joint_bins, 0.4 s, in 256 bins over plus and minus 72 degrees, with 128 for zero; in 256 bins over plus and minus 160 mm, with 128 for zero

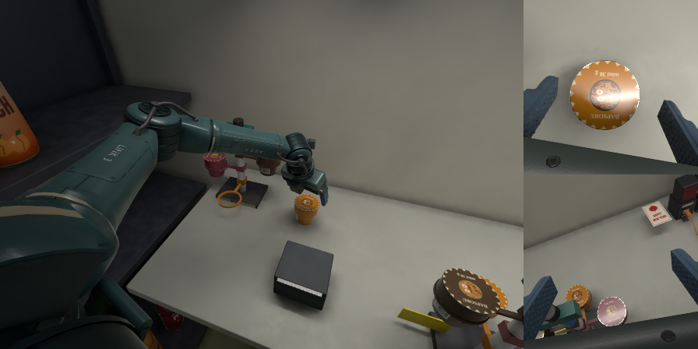R joints 130 85 -100 123 -102 68 38, 474 -351 1295, 82 6 -57, 8 -100 1, 110. L joints 88 40 -108 77 -103 50 40, 626 251 964, 42 -5 -91, -8 -100 2, 96. Torso joints 488. Base. Head 35 36. Camera 101 50 1432, 66 46 -59, 57 -82 0

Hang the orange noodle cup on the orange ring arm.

128 128 128 128 128 128 128 255 127 127 128 126 129 128 127 224 128 128 128 128 128 128
